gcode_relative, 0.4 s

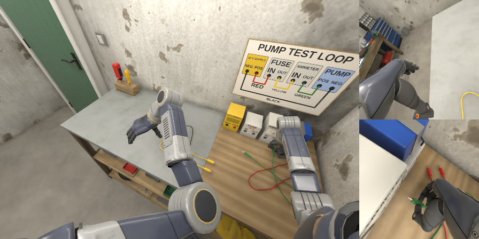R 488 -523 31, 28 23 -93, -47 -82 -34, 0, tips 19 36 105, 18 57 107, 7 45 63, -10 43 55, -22 42 50. L 499 113 196, 1 -1 -100, -3 -100 0, 96, tips 15 12 123, 21 -106 124, 4 -106 125, -13 -107 122, -28 -104 102. Base. Camera 114 -8 687, 70 -4 -72, -6 -100 0

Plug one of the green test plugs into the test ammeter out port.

T1 G91 G1 X23.1 Y-13.0 Z-0.2 A0.2 B0.5 C0.0 S0.0
T1 M100 (thumb) -1.1 -0.7 0.5
